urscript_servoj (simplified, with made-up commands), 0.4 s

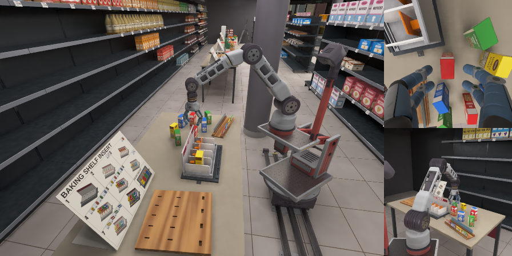R joints 24 35 86 -1 60 26, 859 -253 141, -1 0 -100, 64 -77 -1, 59, tips 19 -37 146, 18 37 147, -18 37 147, -18 -37 147. Torso joints 368. Base. Camera 1409 766 747, -41 -77 -49, -87 48 -4
servoj([0.4199, 0.6145, 1.4982, -0.0099, 1.0413, 0.4599])
rq_move(136)
set_thumb([0.019, -0.037, 0.146])
set_index([0.018, 0.037, 0.147])
set_middle([-0.018, 0.037, 0.147])
set_ring([-0.018, -0.037, 0.147])
set_torso([0.368])
set_base([0.000, 0.000, 0.0000])

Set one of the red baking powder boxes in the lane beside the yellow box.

servoj([0.4204, 0.6274, 1.5138, -0.0131, 1.0089, 0.4612])
rq_move(135)
set_thumb([0.019, -0.038, 0.147])
set_index([0.018, 0.038, 0.147])
set_middle([-0.018, 0.038, 0.147])
